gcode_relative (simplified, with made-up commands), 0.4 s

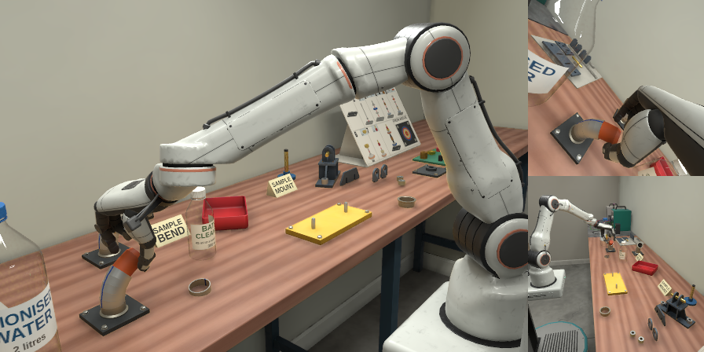R 602 428 117, 30 -15 -94, 94 21 26, 34, tips 21 29 177, 21 105 178, 9 62 105, -14 56 92, -30 54 82. Base. Camera -172 864 525, 65 -70 -29, -74 -67 -4

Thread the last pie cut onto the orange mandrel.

G91 G1 X-2.3 Y-20.0 Z17.0 A7.6 B9.5 C-21.3 S33.9
M100 (little) -0.6 1.2 2.8
